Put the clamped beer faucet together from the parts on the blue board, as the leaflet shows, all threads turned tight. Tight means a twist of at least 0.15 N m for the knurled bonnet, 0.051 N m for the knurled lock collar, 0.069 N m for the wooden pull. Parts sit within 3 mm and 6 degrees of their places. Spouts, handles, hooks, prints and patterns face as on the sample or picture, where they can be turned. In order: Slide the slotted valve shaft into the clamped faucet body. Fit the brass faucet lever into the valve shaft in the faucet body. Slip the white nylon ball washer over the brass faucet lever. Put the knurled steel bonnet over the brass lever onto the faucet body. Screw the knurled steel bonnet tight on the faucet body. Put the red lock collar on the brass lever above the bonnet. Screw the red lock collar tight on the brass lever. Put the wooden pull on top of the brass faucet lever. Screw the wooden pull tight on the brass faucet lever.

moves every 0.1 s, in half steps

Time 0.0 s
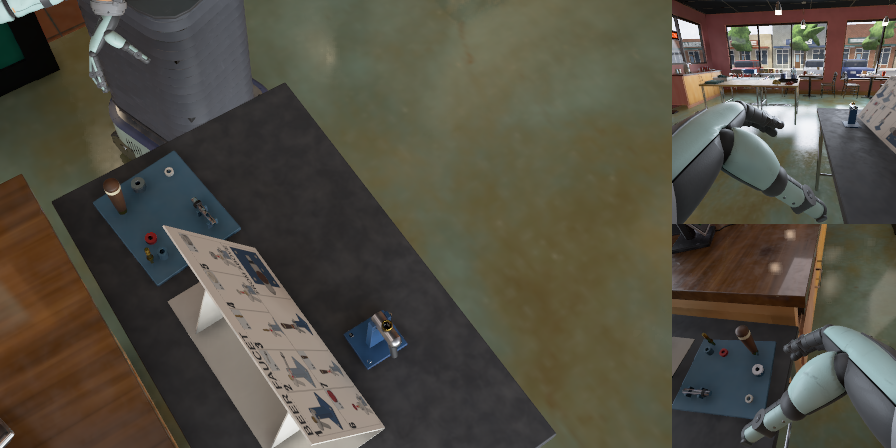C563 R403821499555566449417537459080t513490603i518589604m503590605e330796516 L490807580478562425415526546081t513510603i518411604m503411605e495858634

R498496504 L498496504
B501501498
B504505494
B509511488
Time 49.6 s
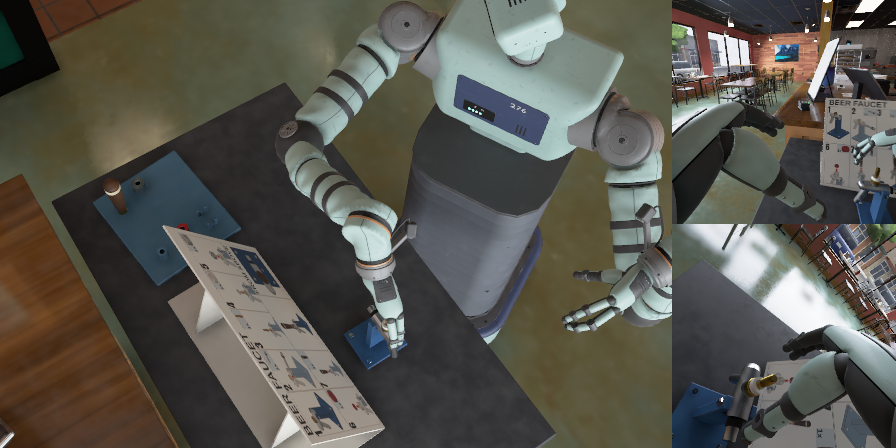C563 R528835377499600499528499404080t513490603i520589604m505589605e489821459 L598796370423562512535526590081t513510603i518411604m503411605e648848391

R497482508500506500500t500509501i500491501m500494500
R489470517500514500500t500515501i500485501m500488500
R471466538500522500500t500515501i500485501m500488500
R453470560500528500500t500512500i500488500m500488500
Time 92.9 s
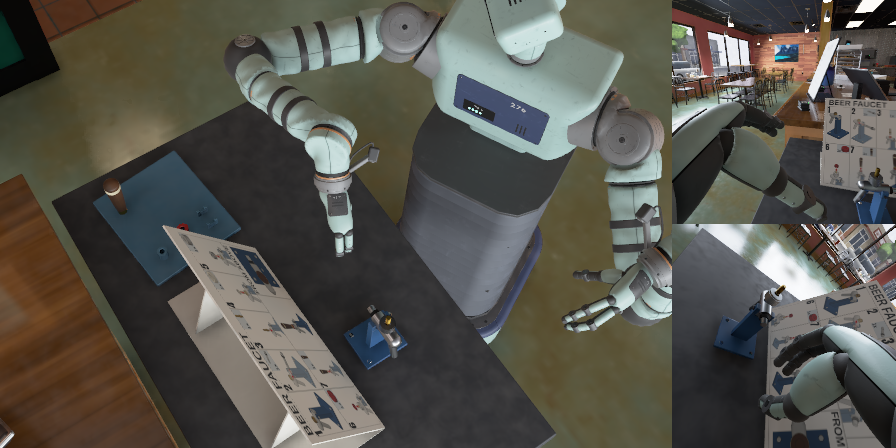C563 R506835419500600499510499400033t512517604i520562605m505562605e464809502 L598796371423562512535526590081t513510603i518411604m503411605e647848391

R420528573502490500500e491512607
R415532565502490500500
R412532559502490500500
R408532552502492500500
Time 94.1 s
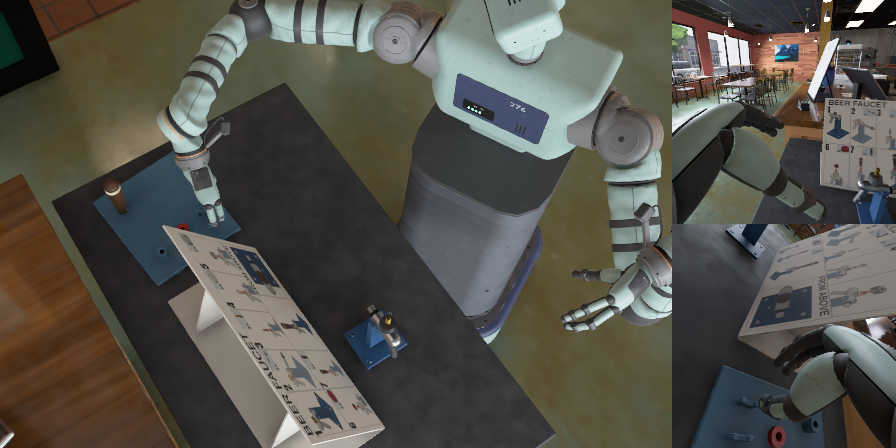C563 R443858443501600499531499405033t512517604i520562605m505562605e464818530 L598796371423562512535526590081t513510603i518411604m503411605e647848391

R415532491500490504500
R437530489500492504500
R461524491502494502500
R483510493
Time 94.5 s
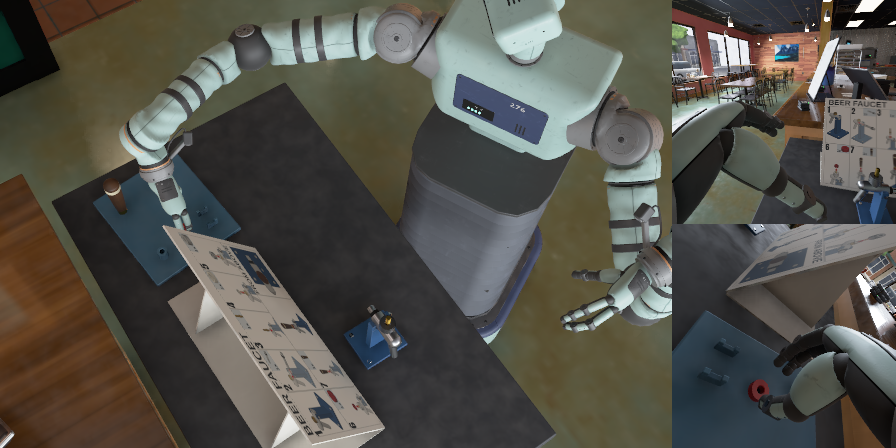C563 R428865441501600500537499407033t512517604i520562605m505562605e464824517 L598796371423562512535526590081t513510603i518411604m503411605e647848391

R500500496
hold
hold
hold
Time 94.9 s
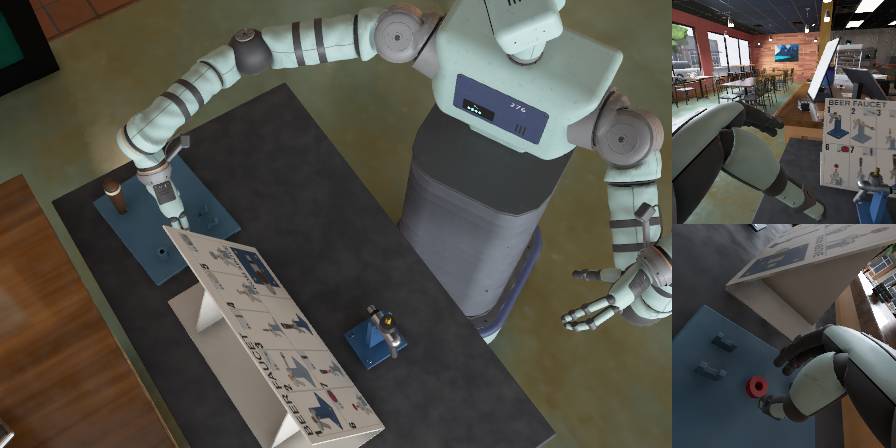C563 R427866441500600500537500407033t512517604i520562605m505562605e464825516 L598796371423562512535526590081t513510603i518411604m503411605e648848391

hold
hold
R504494500
hold
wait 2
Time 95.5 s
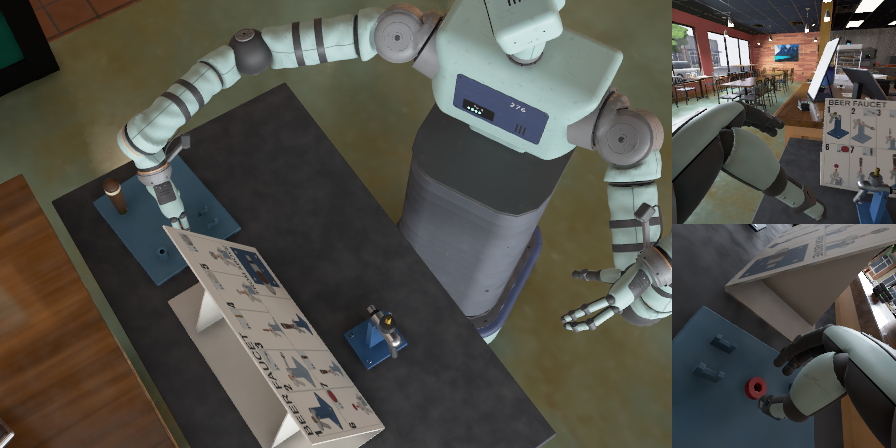C563 R427866440500600500537500407033t512517604i520562605m505562605e464825516 L598796371423562512535526590081t513510603i518411604m503411605e647848391

R502516502498498500500
R504532504
R504532502
R502522502t501501500i500499500m500498500
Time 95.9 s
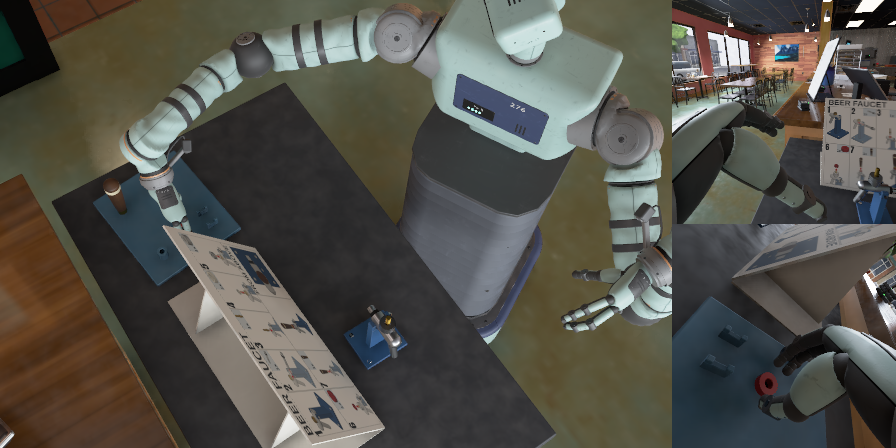C563 R428871441500600499538499408033t512517604i520562605m505562605e464828516 L598796371423562512535526590081t513510603i518411604m503411605e647848391

R502510502t501507500i500493500m500492500
Rt501500500i500499500m500499500
Rt500504500i500499500m500499500
Ri500498500m500497500
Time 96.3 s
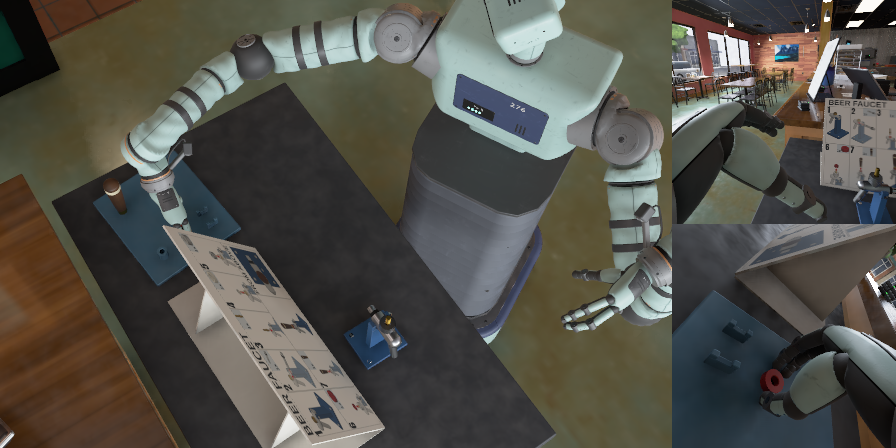C563 R428873441500600499538499408027t513519604i520559605m505559605e465828516 L598796371423562512535526590081t513510603i518411604m503411605e647848391

Ri500496500
Rt500503500m500495500
Ri500496500m500496500
Rt500502500i500496500
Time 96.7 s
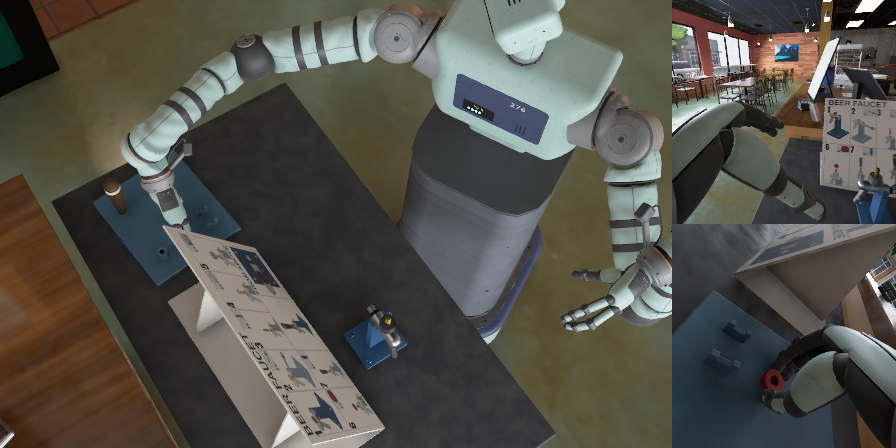C563 R428873441500600499538499408020t513522604i520555605m505554605e465828516 L598796371423562512535526590081t513510603i518411604m503411605e647848391

Rt500499500i500501500m501500500
Rt500504499i500500499m500499499
R504494502500498502500t501508498i499498499m500497498
R506476502500496502500t501510498i499496499m500496498
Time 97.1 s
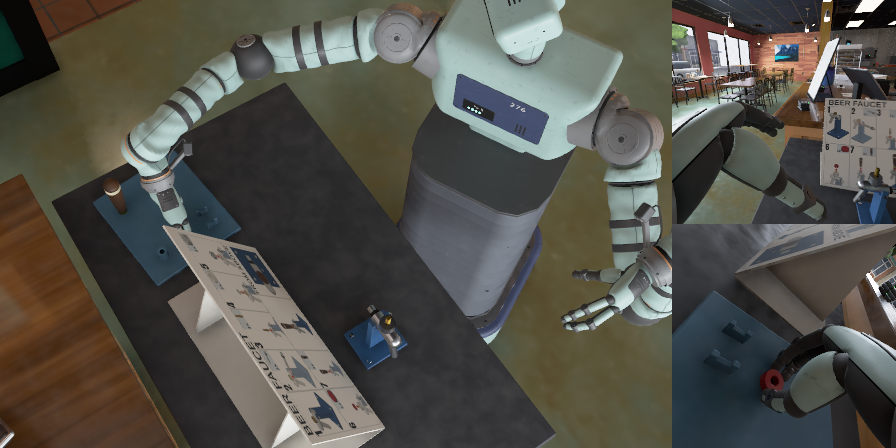C563 R428873441500600499539500408018t513523604i520555605m505553605e464828516 L598796371423562512535526590081t513510603i518411604m503411605e647848391

R516456503500494500500t500505499i499497500m500498499
R544444502500486500500m500497499
R572440502500478500500t500505499i500496499
R588438499500476500500t500506499m500496499
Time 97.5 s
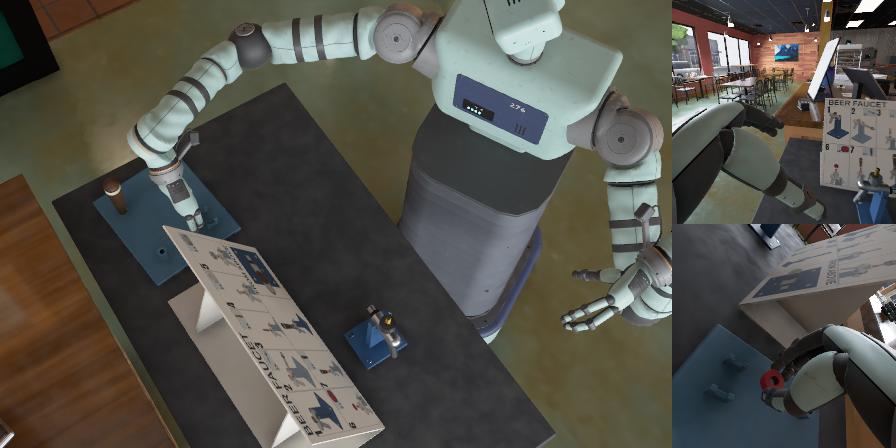C563 R436862441499600500548500412017t513524604i520555605m505553604e464824520 L598796371423562512535526590081t513510603i518411604m503411605e647848391

R594440494500476498500t500507498
R598440490500476498500t500509498i499496499
R597442484500476498500i499495499m500495499
R597444478500476498500
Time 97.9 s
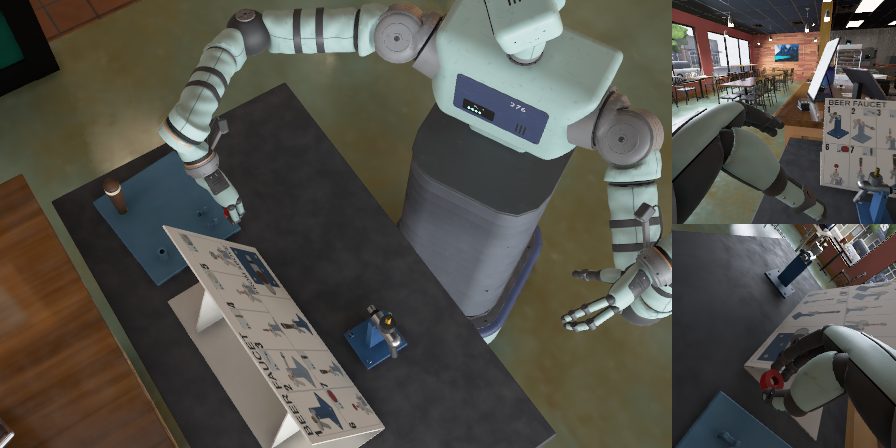C563 R457850438499600499563500422017t513524604i520554605m505553605e463818523 L598796371423562512535526590081t513510603i518411604m503411605e647848391

R596444472500476498500t501509498
R594444468500478498500
R593444464500478498500
R591446459500478498500
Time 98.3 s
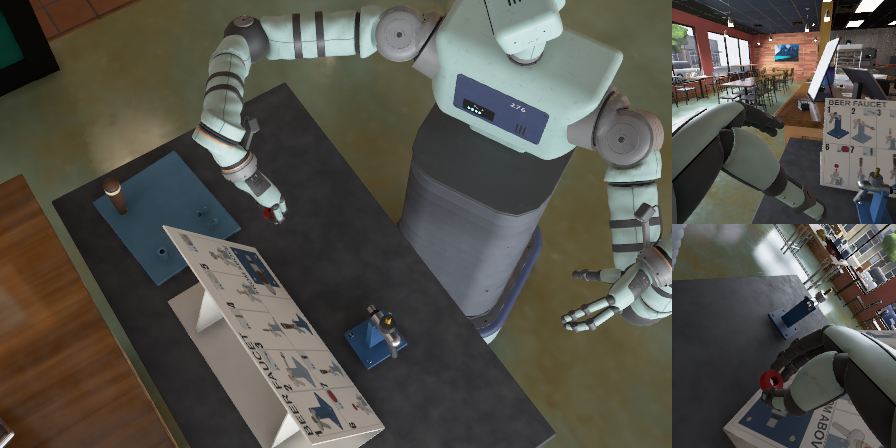C563 R477838431499600500575500434017t513524604i520554605m506552605e463815514 L598796371423562512535526590081t513510603i518411604m503411605e647848391

R591448455500478498500
R588450449500478500500t501508498i499496499m500496498
R586452445500476500500t500506499i500497499m500497499
R582456441500478498500
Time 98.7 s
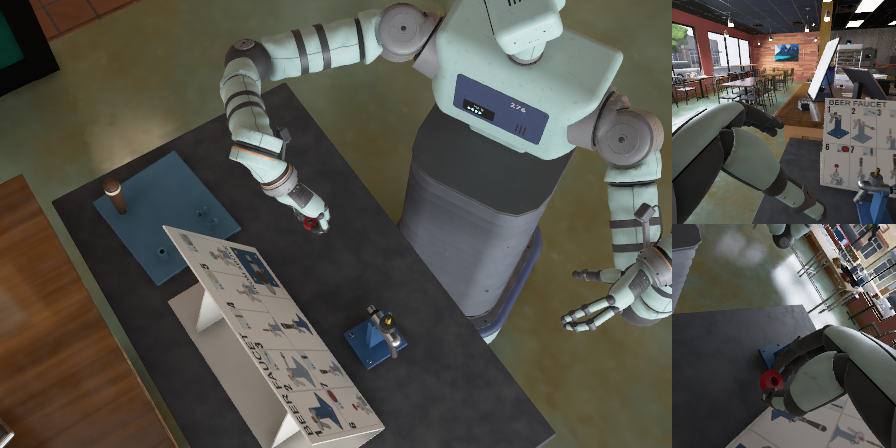C563 R496828420499600500585501448017t513523604i520554605m506552605e465811496 L598796371423562512535526590081t513510603i518411604m503411605e647848391

R579460435498478498500t500508498i500496499
R577464430498478500500t501510497i499496499m499496498
R574468426498478500500
R570476420498478500500
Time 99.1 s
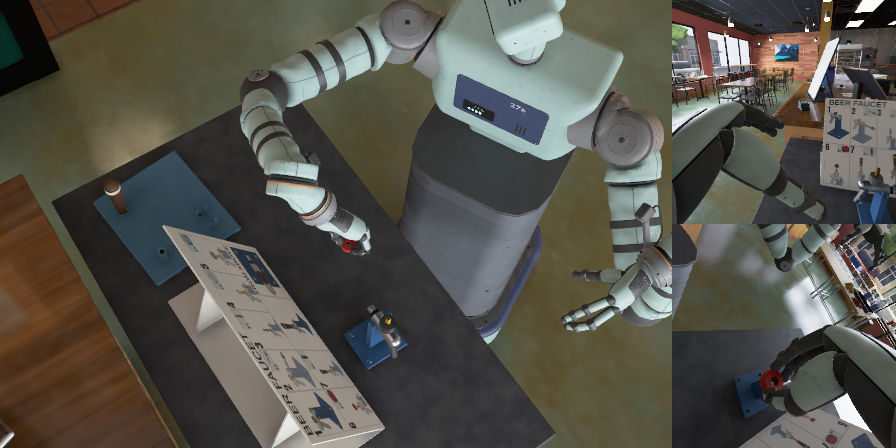C563 R513820404500600500593500463016t513524604i520554605m505552605e475806474 L598796371423562512535526590081t513510603i518411604m503411605e648848391

R566484416498476500500t501509498i499495499m500495498
R559498411498476500500
R549516412498476500500
R535538431498478500500
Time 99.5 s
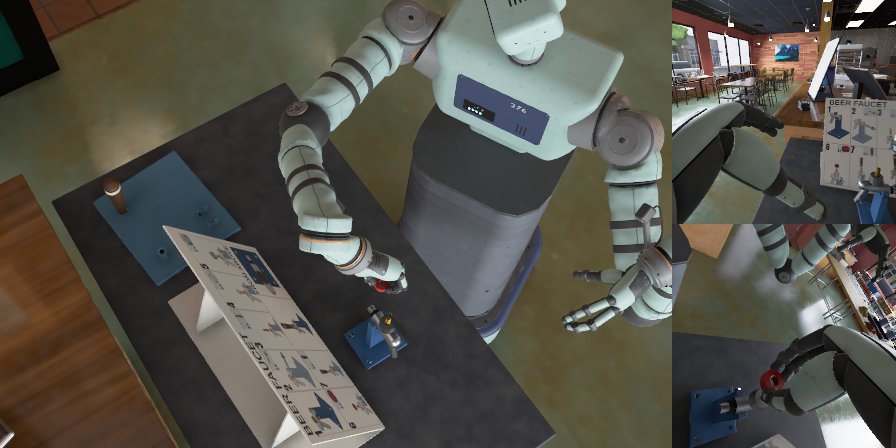C563 R526820384500600501598500481016t513524604i520554605m505552605e495801453 L598796370423562512535526590081t513510603i518411604m503411605e648848391

R522552454498482500500
R508546477496486500500
R500534494496492500500
R498518502498496500500
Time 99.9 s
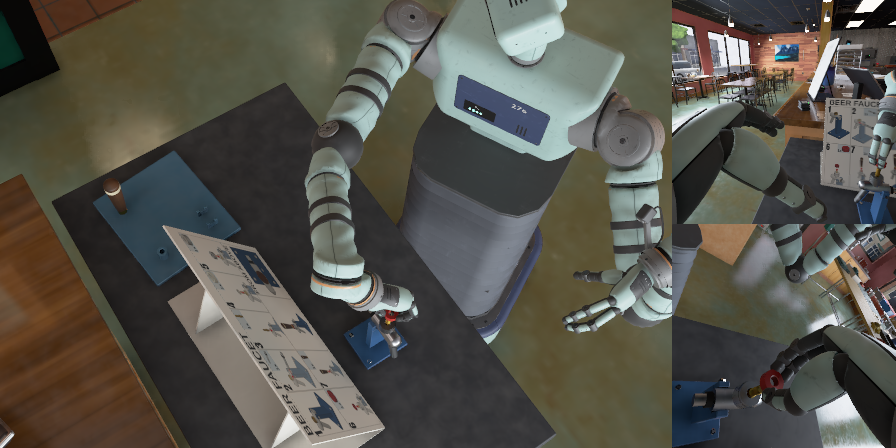C563 R529830377500600500600500492016t513524604i520554605m505552605e506803447 L598796370423562512535526590081t513510603i518411604m503411605e648848391

R498504506
hold
hold
hold
hold
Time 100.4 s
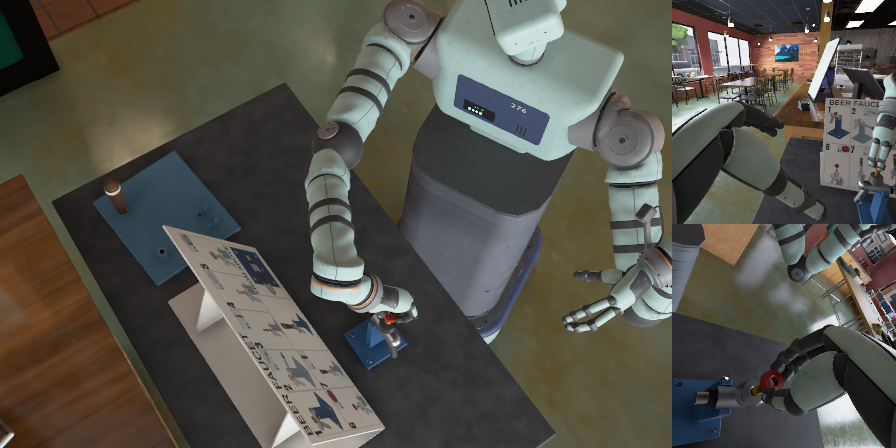C563 R529831377500600500600500493016t513524604i520554605m505552605e506804447 L598796370423562512535526590081t513510603i518411604m503411605e648848391

R498498506
R497498508
R497498508
hold
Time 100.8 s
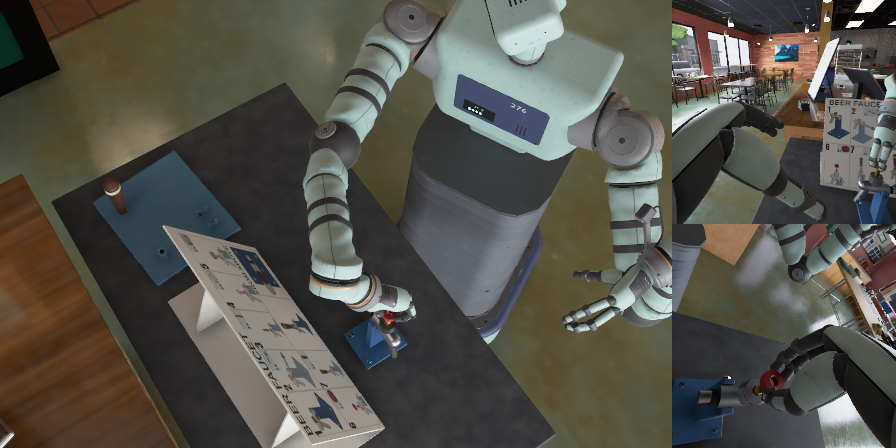C563 R529831378500600500600500493016t513524604i520554605m505552605e505804447 L598796370423562512535526590081t513510603i518411604m503411605e648848391

hold
hold
R498496502504500500500m500496499
R498496500508500497500
R500500500
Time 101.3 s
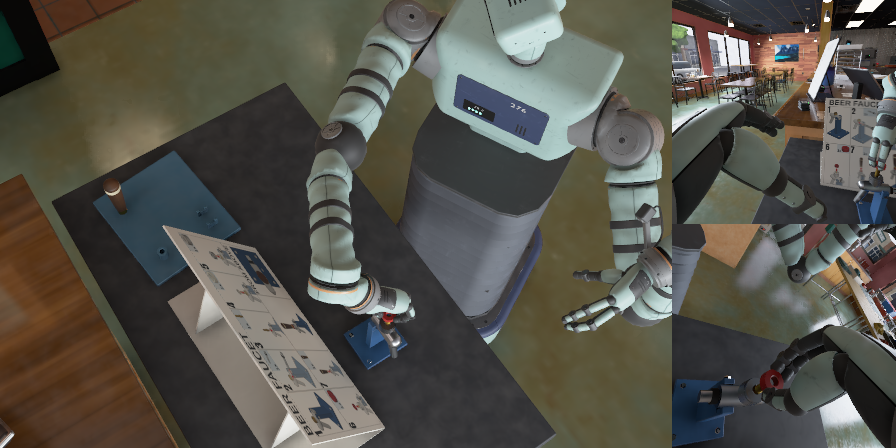C563 R528831377501600503600499493016t513524604i520554605m505552605e509803446 L598796370423562512535526590081t513510603i518411604m503411605e648848391

R500506504502500500500
R498508506
R498508506498500500500
R501510508
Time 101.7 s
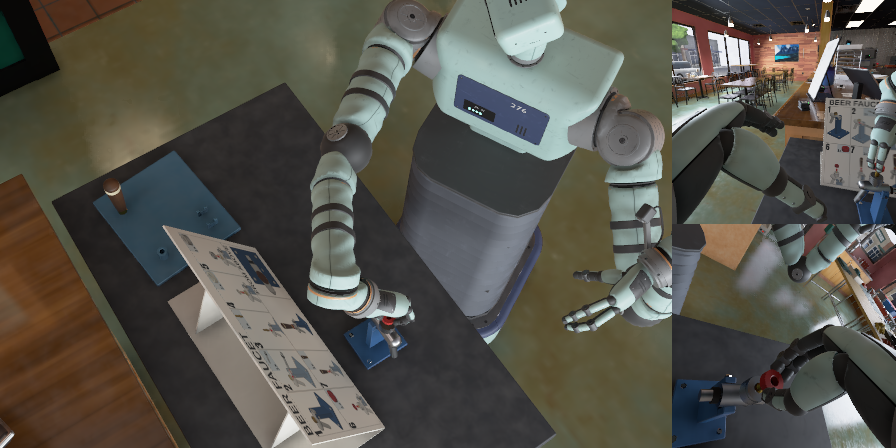C563 R529833377501600503600499493016t513524604i520554605m505552605e510803445 L598796370423562512535526590081t513510603i518411604m503411605e648848391

R501510508496500500500
R500510506494500500500
R500510506496504500500
R500504506498518500500e477526512
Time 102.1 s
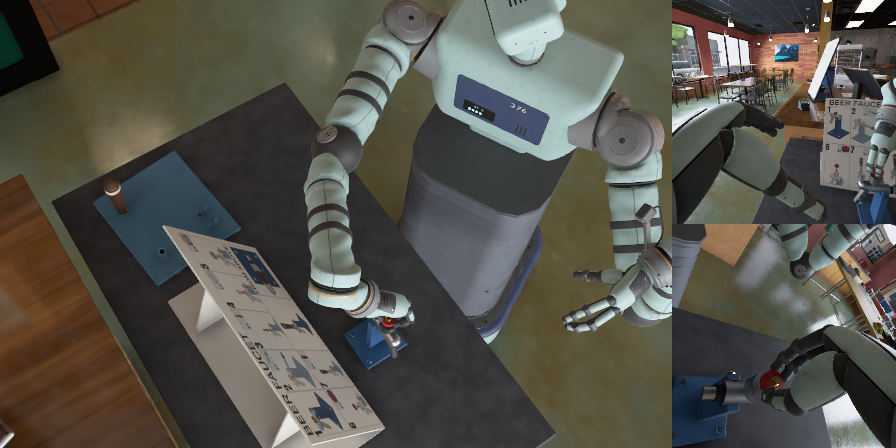C563 R529836377500600500600500492016t513524604i520554605m505552605e506807447 L598796370423562512535526590081t513510603i518411604m503411605e648848391

R500498506500536500500
R498498506500566500500
R498500504500594500500
R498498506500604500500
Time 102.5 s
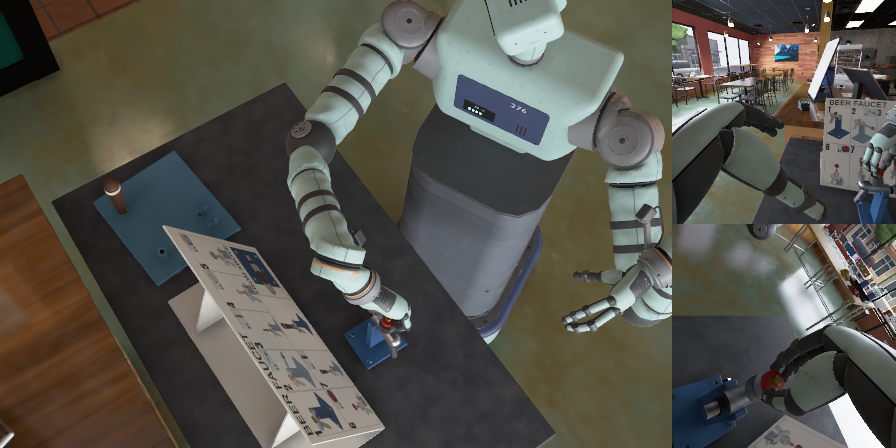C563 R529836377499600501585501447016t512524604i520553605m505552605e493813455 L598796370423562512535526590081t513510603i518411604m503411605e648848391

R500498506498606498500
R500500504498606498500
R500500504500606498500
R502498504500606500500
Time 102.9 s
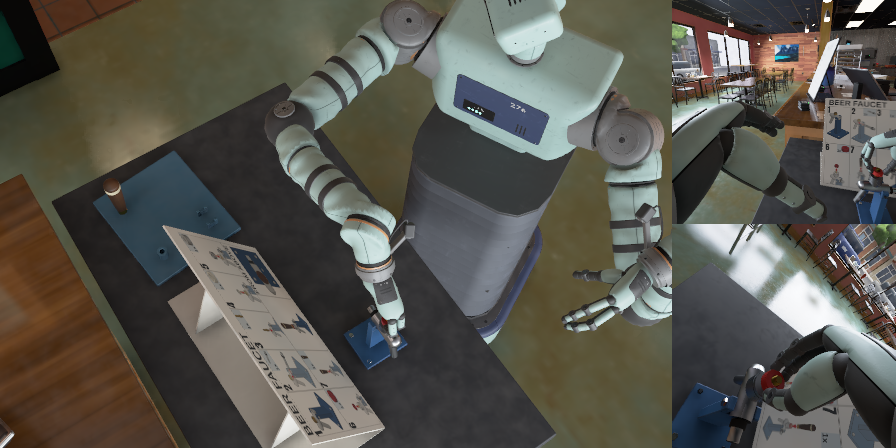C563 R528837377500600500521500402016t512524604i520554605m505553606e485808462 L598796371423562512535526590081t513510603i518411604m503411605e648848391

R502498504500606500500
R502498504500608500500
R502498502500608502500
R502498502500606502500
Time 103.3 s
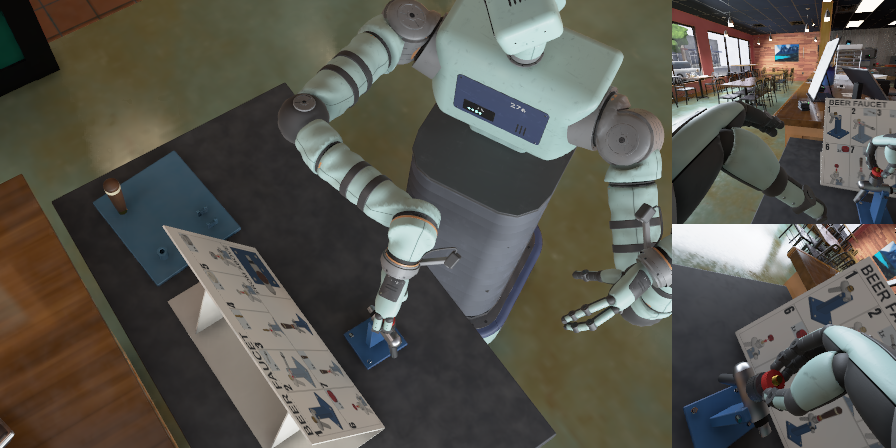C563 R529837378501600500444501417016t512524604i520554605m505553606e494796455 L598796371423562512535526590081t513510603i518411604m503411605e647848391

R500498502500602502500
R500498502500580502500
R500498502500554502500
R500498504500528500500
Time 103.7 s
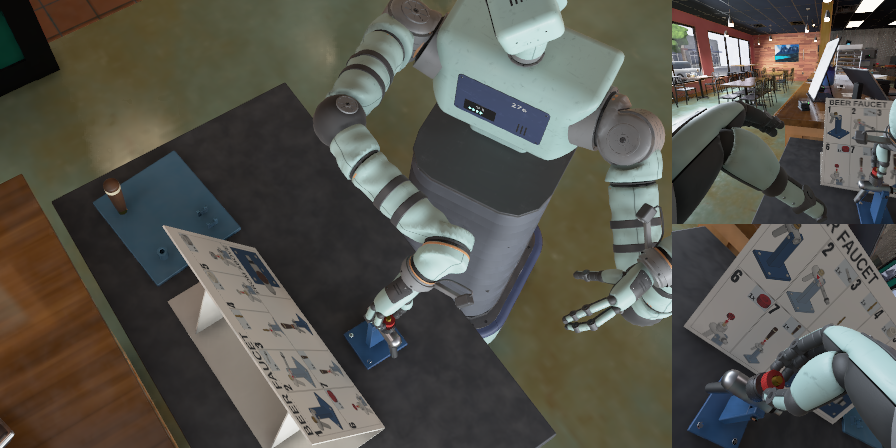C563 R529837378500600500407500462016t512524604i520554605m505553606e508788449 L598796370423562512535526590081t513510603i518411604m503411605e647848391

hold
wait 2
R500498502t502507499i499496499m500496499
Rt501502500i500499500m500499500
Rt500499500i500501500m500501500
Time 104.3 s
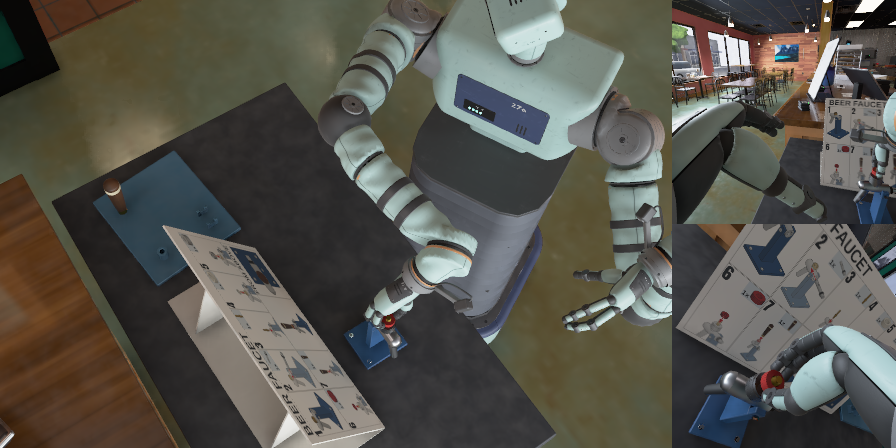C563 R529837378501600500406501466018t512523605i520554605m505553606e509787448 L598796371423562512535526590081t513510603i518411604m503411605e647848391

R500498502500498500500i500502500
R500498502500480500500t500498500i500502500m500502500
R500498502500456500500t500498500i500503500m500503500
R500498504500426500500t500496500i500504500m500507500
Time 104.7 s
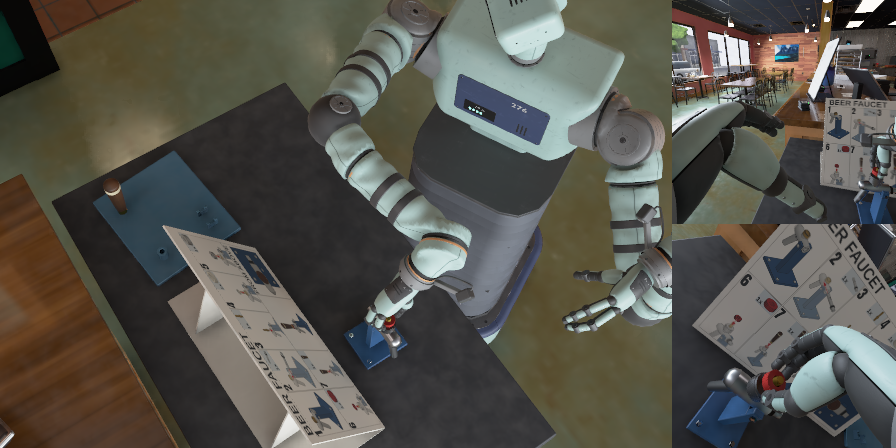C563 R529837377500600501417501445022t512522604i520557605m505556606e505789450 L598796370423562512535526590081t513510603i518411604m503411605e647848391

R498498504500404500500i500504500m500507500
R498498504500392500500t501498500
R498496504500390498500t501499500m500501500
R498496502500390498500
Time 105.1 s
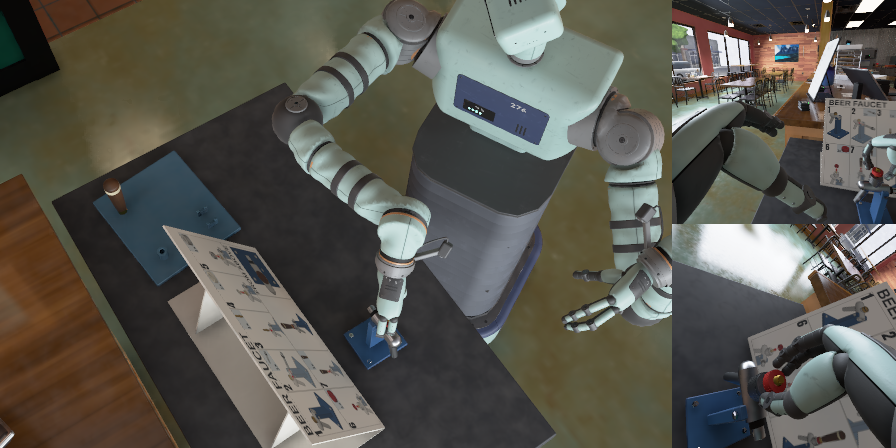C563 R529837378500600501483501401029t512519604i520560605m505562606e489801458 L598796371423562512535526590081t513510603i518411604m503411605e647848391

R498496502498390498500
R498498502498390498500m500499500
R500498502500394498500t500503500i500497500m500497500
R500498502500414498500t500505500i500494500m500494500
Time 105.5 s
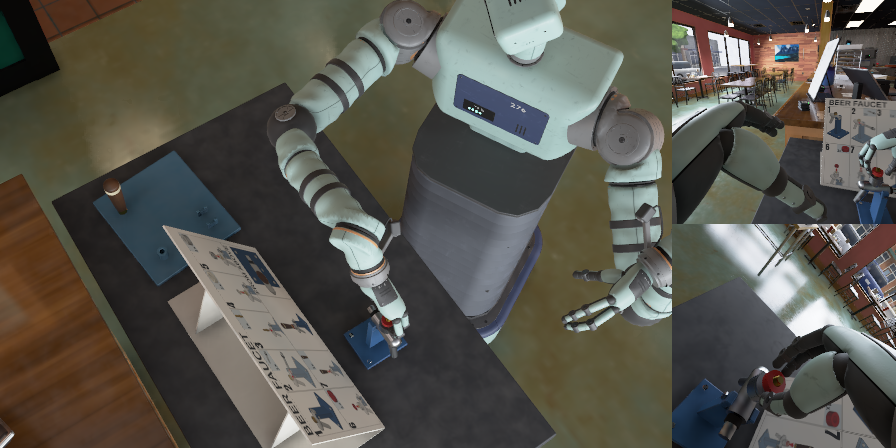C563 R529837378500600501558500419027t513520604i520559606m505559606e486811461 L598796370423562512535526590081t513510603i518411604m503411605e648848391

R500498502498444498500
R500496502498490500500t500504500i500494500m500494500
R500496504500534502500t500499500i500499500m500499500
R500496504502572502500t500504499i500498499m500498499
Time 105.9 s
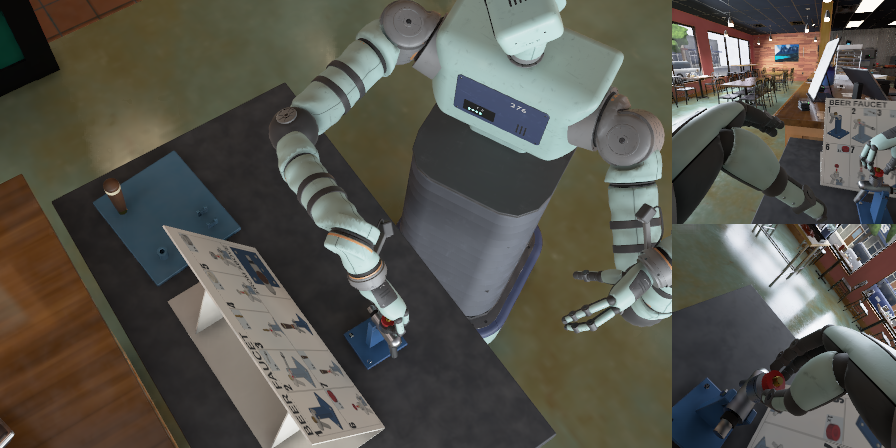C563 R529837378500600501555501417020t512522605i520554606m505555606e487812460 L598796370423562512535526590081t513510603i518411604m503411605e648848391

R500498504500598500500t501508498i499497499m500497498
R500498504498608500500t501510497i499495498m500495497
R500496504500610500500m500496498
R500496502500612500500t501509498i499494498m500495498
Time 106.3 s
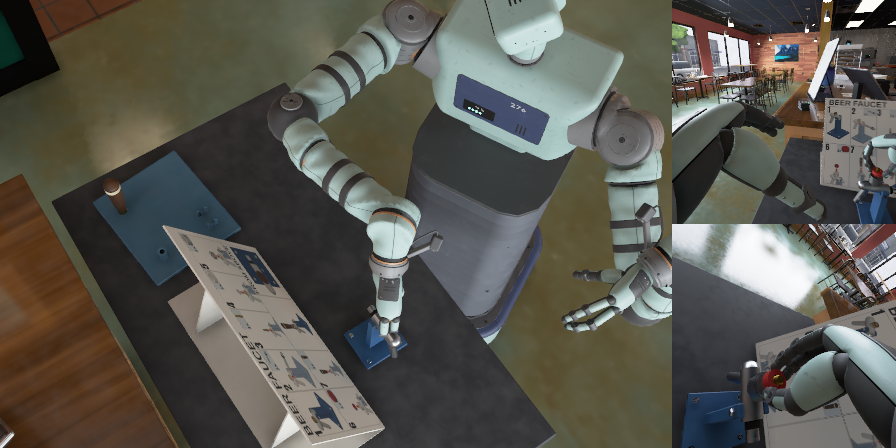C563 R529837378500600501478501403017t513525604i520554605m505554605e487802460 L598796370423562512535526590081t513510603i518411604m503411605e648848391

R500496502500612500500
R500496502500610500500i499494499
R500496502500606502500t501507498i499496499m500496499
R500494504500586502500t500502500i500499500m500499500
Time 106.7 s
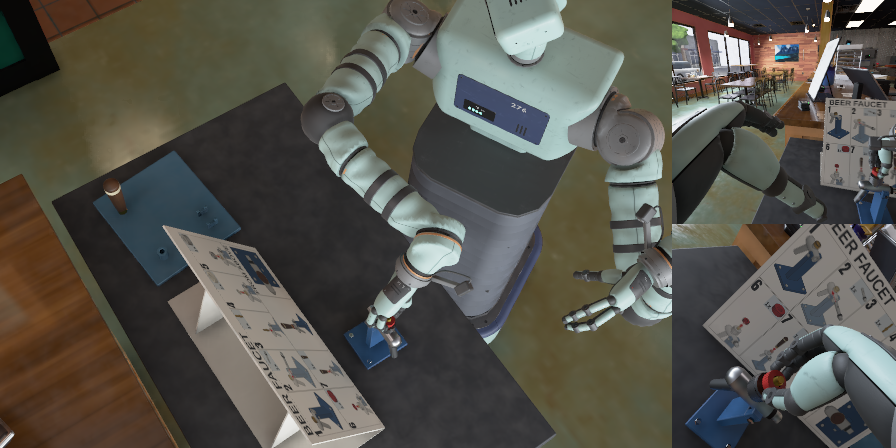C563 R529837377501600500415501448017t512524604i520553605m505554605e502790451 L598796370423562512535526590081t513510603i518411604m503411605e648848391

R500494504500556502500t500500499i500501500m500501500
R498496504500510502500t500499500i500502500m500502500
R498496504500466500500t500498500i500502500m500502500
R498496504500428498500t501498500i500503500m500503500
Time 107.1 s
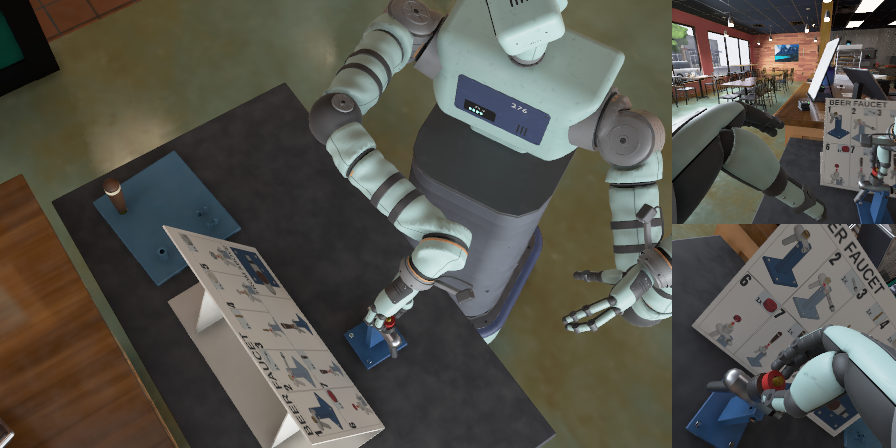C563 R529837377500600500417500445021t512522604i520556605m505556605e505788450 L598796370423562512535526590081t513510603i518411604m503411605e647848391

R498498504500402498500t500497500i500503500
R500498504500392500500t500498500m500502500
R500498504500390500500t500498500i500502500m500502500
R500498502500388498500i500502500
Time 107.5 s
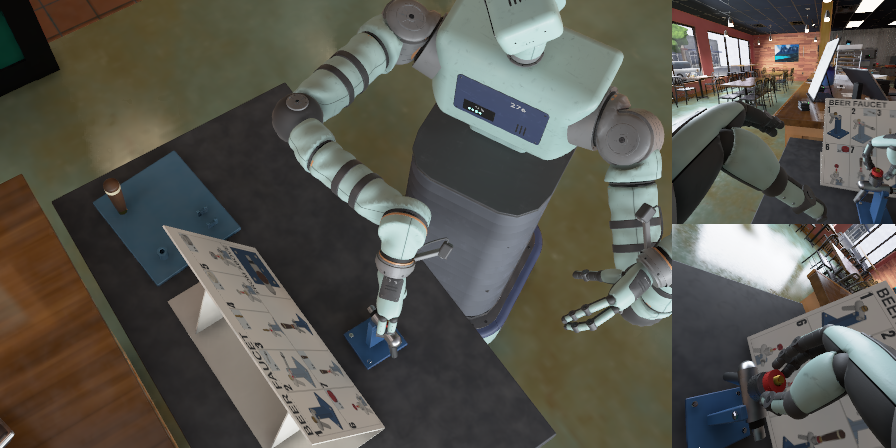C563 R529837378500600501482501402026t512520604i520559605m505559605e489800458 L598796370423562512535526590081t513510603i518411604m503411605e647848391

R498496502498388498500
R498496502498390498500t500499500m500501500
R498498502500394498500t500502500i500497500m500497500
R500498502500414498500t500504500i500495500m500495500
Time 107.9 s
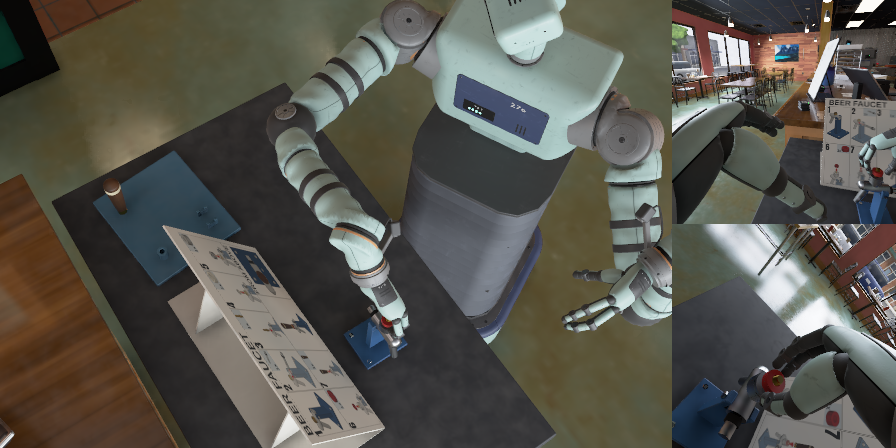C563 R528837378500600501558501419026t512520604i520558605m505559605e486810461 L598796371423562512535526590081t513510603i518411604m503411605e648848391

R502498502498440498500
R502498504498468500500t500504500i500495500m500495500
R500496504t500499500i499500500m501500500
Rt501503499i500499499m500499499
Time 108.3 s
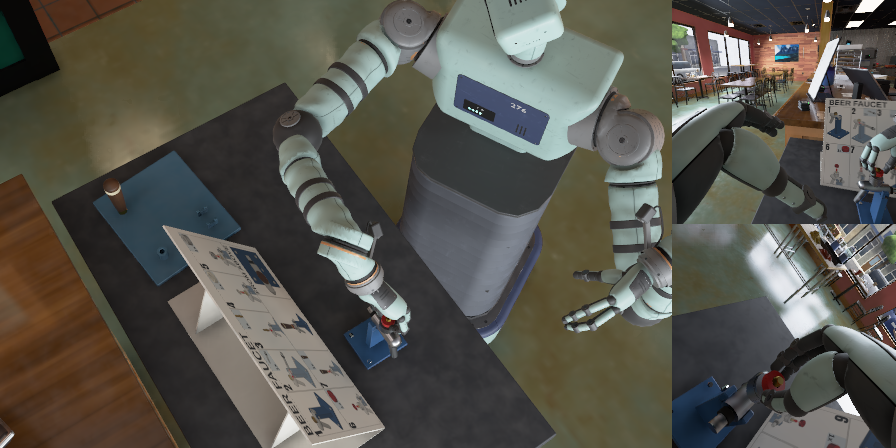C563 R529837378500600500574500432020t512522604i520555605m506555605e489812459 L598796370423562512535526590081t513510603i518411604m503411605e648848391

Rt501506499i500498499m500498499
Rt501507499i500497499
Rm500497499
R500496502t500507499i499496500m500496499
hold
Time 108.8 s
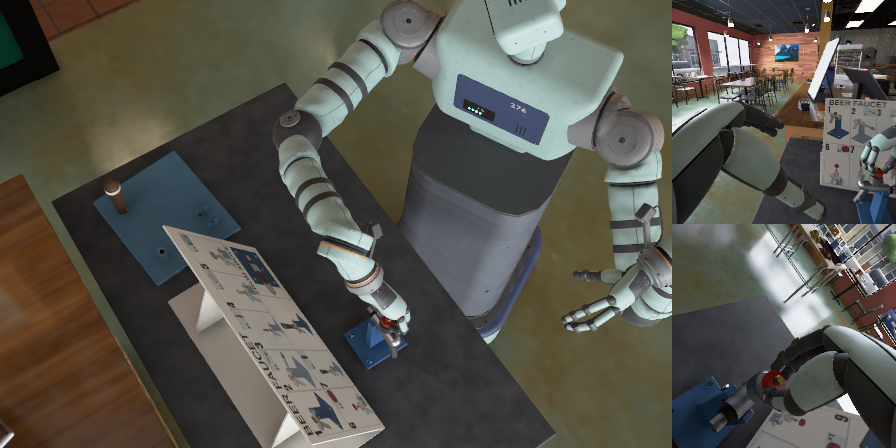C563 R529837377500600500574500432018t513523604i520554605m506554605e489812458 L598796370423562512535526590081t513510603i518411604m503411605e648848391

Rt500508498
Rt500509498i499495499m499495499
hold
hold
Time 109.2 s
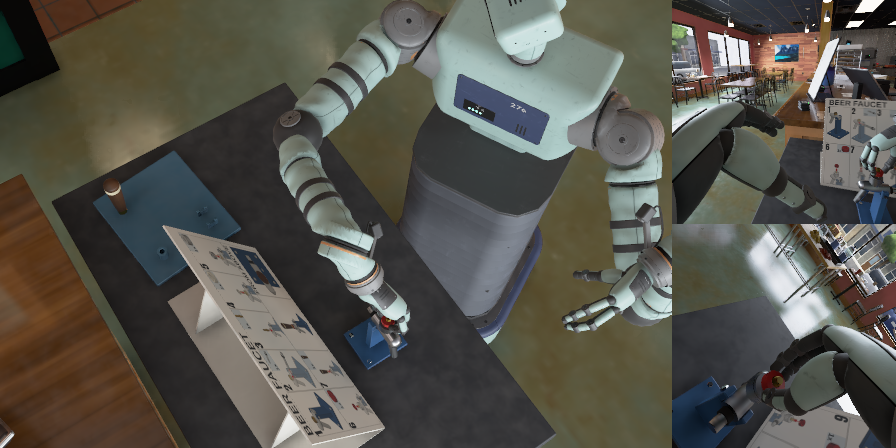C563 R529837377500600500574500432017t513523604i520553606m505553605e489812458 L598796371423562512535526590081t513510603i518411604m503411605e648848391

R500496502500522500500
R500496502500546500500
R500498502500574500500t501510497
R500498502500598500500t501511497i500495498
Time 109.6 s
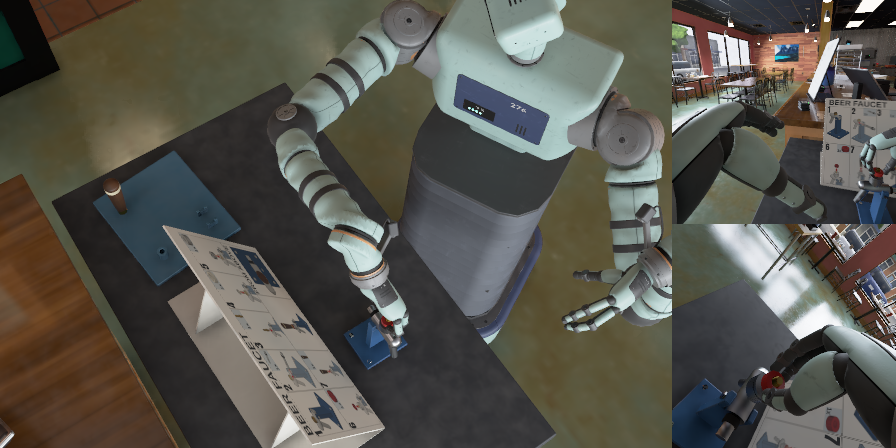C563 R529837377500600500547501412017t513523605i520553605m505553605e486809461 L598796371423562512535526590081t513510603i518411604m503411605e647848391

R500496504500608500500t501512497
R500498502500610498500t500511497
R500498502500610500500m500495498
R500496502500610500500
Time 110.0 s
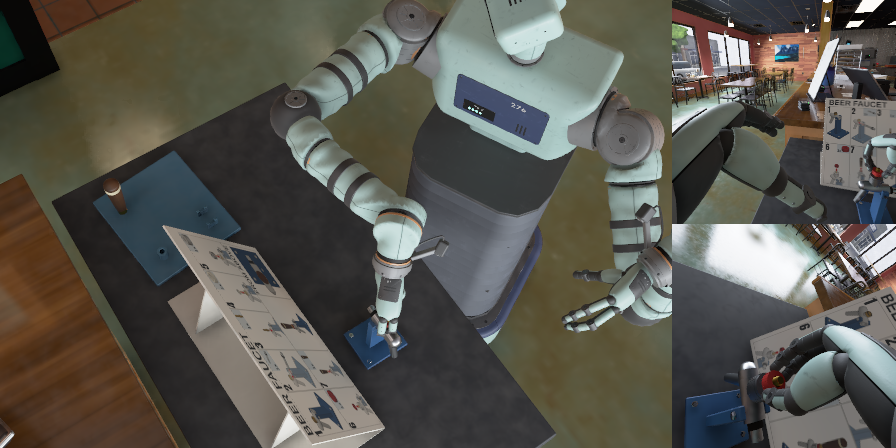C563 R529837377500600501468501405016t512524604i520553605m505553605e490797458 L598796371423562512535526590081t513510603i518411604m503411605e647848391

R500496502500612500500
R500496502500608502500t501508498i499496499m500496498
R500496504500586502500t500503500i500499500m500499500
R500496504500556500500t501500500i500501500m500501500
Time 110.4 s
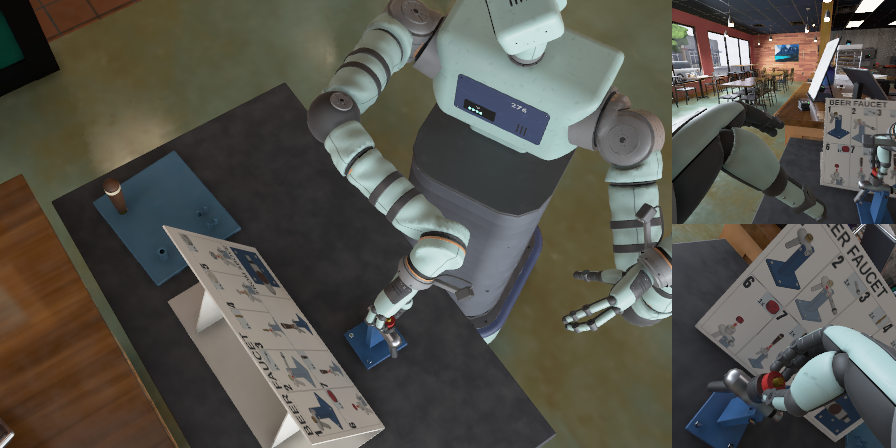C563 R529837377500600500411500454017t512523604i520553605m505553605e506787450 L599796370423562512535526590081t513510603i518411604m503411605e647848391

R500496504500510500500t500499500i500502500m500501500
R500496504500466500500t501499500i500502500m500502500
R500498504502428500500t501498500i500503500m500502500
R500498504502402500500t500496500i500505500m500506500
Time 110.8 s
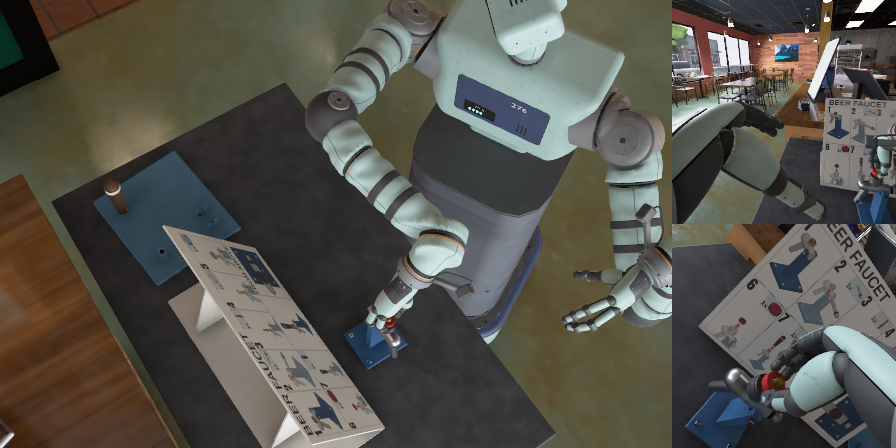C563 R529837377500600501422500438021t512522605i520555605m505556606e501789452 L598796370423562512535526590081t513510603i518411604m503411605e647848391

R500498504500392498500t500497500
R498498504500390498500
R498498502500390498500i500502500
R500498502500390498500
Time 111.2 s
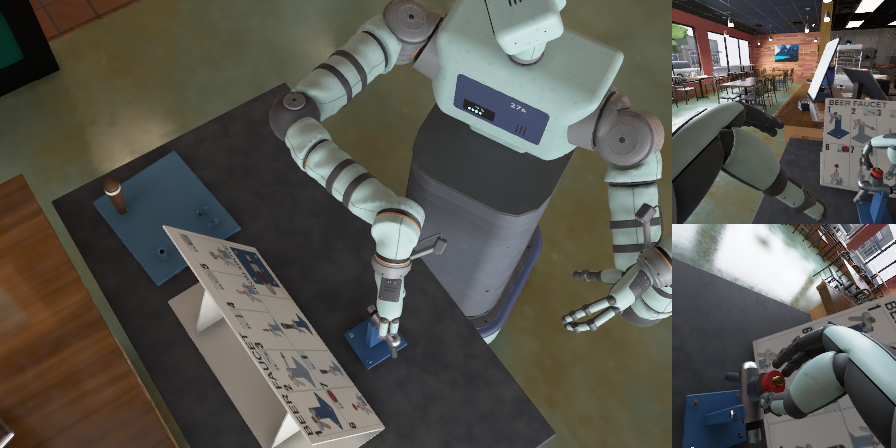C563 R529837377500600501493501400028t512519605i520559605m505561606e487802460 L598796370423562512535526590081t513510603i518411604m503411605e648848391

R500498502500390498500
R498498502498394498500t501504500i500498500m501497500
R500496502498414498500t501506500i500496500m501494500
R500496502500444498500i500496500
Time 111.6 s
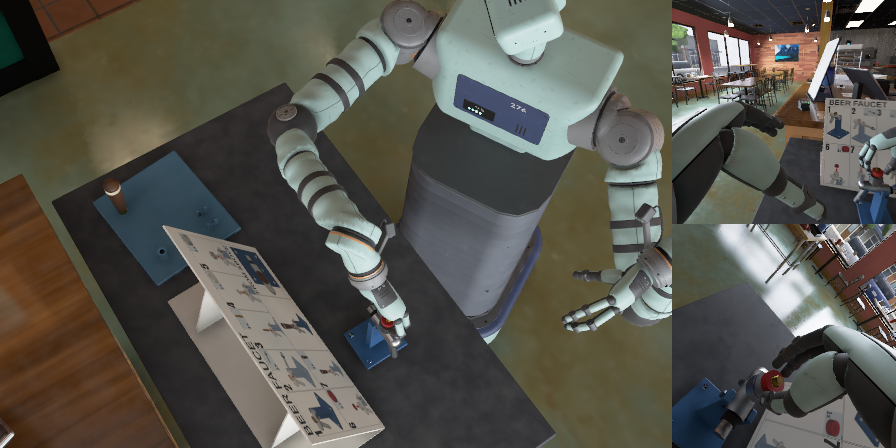C563 R529837377500600500563500423024t513521605i520558605m506558606e487811460 L598796370423562512535526590081t513510603i518411604m503411605e648848391

R502498504500490500500t500502500i500495500m500494500
R502498504500534500500t500500499i500495500
R500498504500572500500t500504499i499500500m500498499
R500498504500598500500t501509498i499499499m500498498e489468511
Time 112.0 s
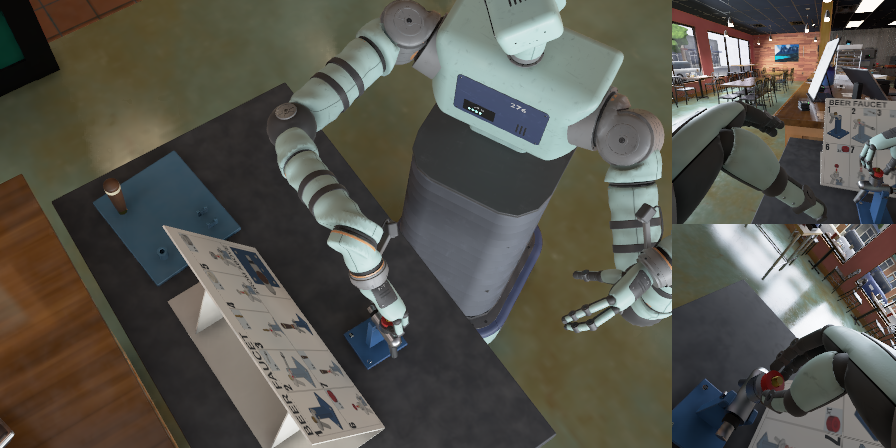C563 R529837377500600501547500412019t512522604i520554605m506554606e485809461 L598796370423562512535526590081t513510603i518411604m503411605e648848391

R500496504500608500500t501512498i499498499m499496498
R500496502500610500500
R502496502500610500500i500496499m499494498
R502496500500612502500t502510497m500493498
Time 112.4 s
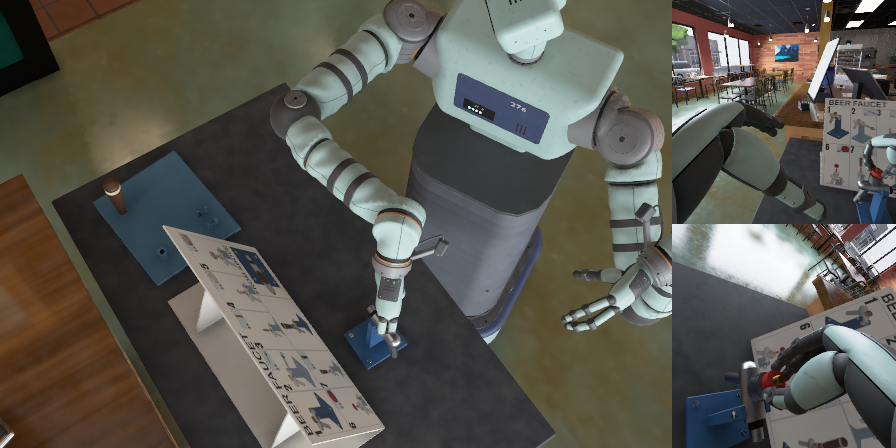C563 R529837378501600501468501405017t512525604i520554605m505554605e489798459 L598796371423562512535526590081t513510603i518411604m503411605e647848391

R500496500500612502500
R500496502500606502500t501508498i499497499m500495498
R500496502500584502500t500503500i500499500m500499500
R500496502500556502500t499500500i500501500m500501500
